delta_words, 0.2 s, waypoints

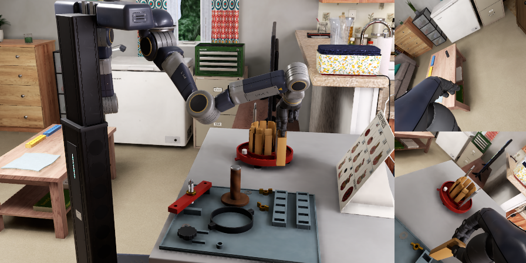R 281 467 1387, 0 100 0, 3 0 100, 3, tips 15 37 124, 23 54 125, 7 55 125, -10 43 56, -22 42 51. L -443 460 2132, 6 100 -7, 20 -8 -98, 96, tips 15 12 123, 21 -106 124, 4 -106 125, -13 -107 122, -28 -104 102. Base. Camera 715, 0 32 95, 100 1 0

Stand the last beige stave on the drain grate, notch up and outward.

R right 6 up 22 away 50 tipaway 1 ccw 6 close 3t502516494i498491496m499493496r500500500l500500500 L right 0 B500500500
